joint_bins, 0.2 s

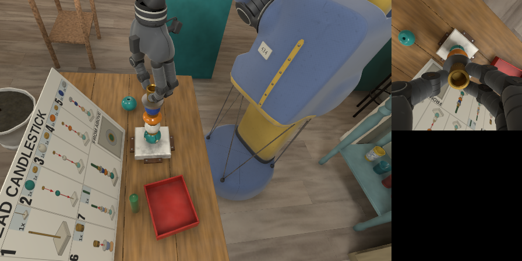R joints 140 17 -117 106 -66 42 75, 666 11 260, 0 1 -100, -20 98 1, 21, tips 0 -22 176, 15 22 178, -15 21 177. Torso joints 465. Camera 862 399 663, -44 -44 -79, -82 54 16

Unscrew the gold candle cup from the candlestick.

131 127 124 129 134 130 62 11 128 128 128 128 128 128 128 128 128 128
